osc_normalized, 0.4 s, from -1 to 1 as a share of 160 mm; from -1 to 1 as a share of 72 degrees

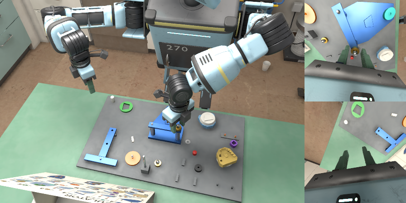R 411 -343 1084, 0 0 -100, 71 70 0, 43. L 475 17 1006, 0 0 -100, -82 57 0, 36. Base. Camera 1042 96 1843, -61 -18 -77, -23 97 -5

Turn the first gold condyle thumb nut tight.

[0.000, 0.000, 0.000, 0.000, 0.000, 0.000, 0.23, -0.003, 0.002, 0.005, 0.003, 0.001, 0.395, 1.00, 0.000, 0.000, 0.000]
